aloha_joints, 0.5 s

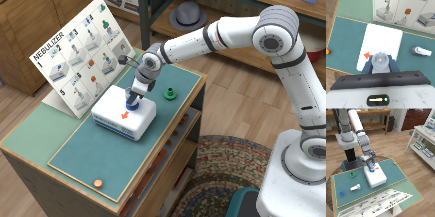R joints -2 28 100 11 28 160, 689 46 152, 41 11 -91, 25 -97 0, 40. Torso joints 497. Camera 242 732 1105, 26 -56 -79, -91 -41 -1
[-0.041, 0.486, 1.737, 0.191, 0.496, 2.785, 0.36, 0.497]

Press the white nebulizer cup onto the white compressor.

[-0.040, 0.503, 1.746, 0.200, 0.471, 2.775, 0.27, 0.497]
